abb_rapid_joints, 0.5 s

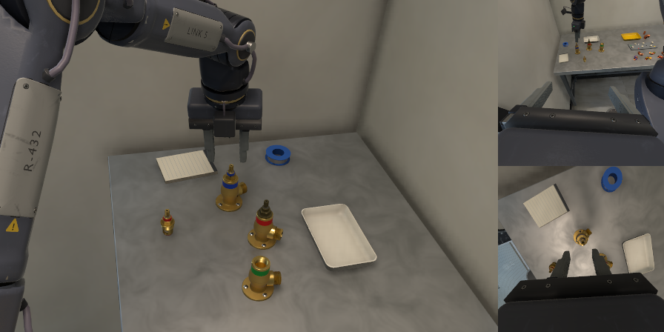R joints -2 39 -49 76 15 55 147, 513 -487 127, 13 -8 -99, -16 -99 6, 42. L joints -9 11 -2 107 46 57 69, 427 34 307, 12 -84 -52, -99 -4 -16, 110. Torso joints 537. Camera -165 -389 644, 77 -16 -62, -14 -99 7
T_ROB_R: MoveAbsJ [-2.1,38.9,-49.0,76.1,15.4,55.0,146.8], vmax, fine, tool0;
T_ROB_R: g_MoveTo 42.0;
T_ROB_L: MoveAbsJ [-9.0,11.2,-1.9,107.3,45.6,57.0,68.8], vmax, fine, tool0;
T_ROB_L: g_MoveTo 110.0;
Set_torso [536.7];

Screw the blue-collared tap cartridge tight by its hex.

T_ROB_R: MoveAbsJ [-14.3,27.9,-54.8,94.2,10.8,37.4,148.4], vmax, fine, tool0;
T_ROB_L: MoveAbsJ [-9.0,11.4,-1.9,107.1,45.6,57.0,68.8], vmax, fine, tool0;
